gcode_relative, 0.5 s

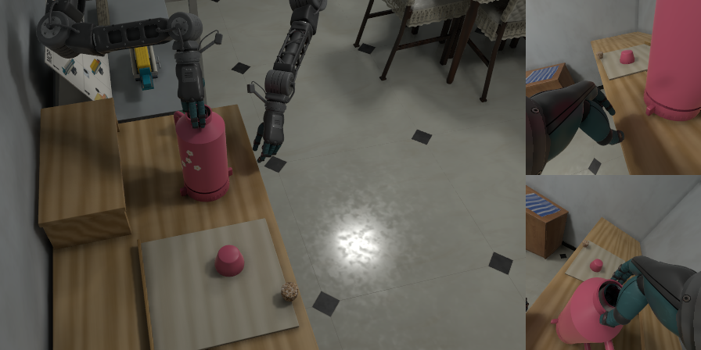R 558 -28 289, 0 1 -100, 99 -16 0, 62, tips 15 8 125, 24 84 125, 7 84 125, -10 42 56. L 514 141 52, 1 -42 -91, -100 -3 0, 22, tips 15 -21 125, 15 -72 125, 6 -43 74, -10 -40 66. Base. Camera 1627 -118 1263, -64 16 -75, 24 97 0

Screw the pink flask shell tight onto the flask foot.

T1 G91 G1 X-0.5 Y0.0 Z-0.5 A0.2 B0.1 C-7.0 S46.7
T1 M100 (thumb) -0.4 -5.2 2.0
T1 M100 (index) -0.1 2.8 0.0
T1 M100 (middle) -0.4 2.8 1.1
T2 G91 G1 X0.0 Y0.0 Z0.0 A0.0 B0.0 C0.0 S21.5
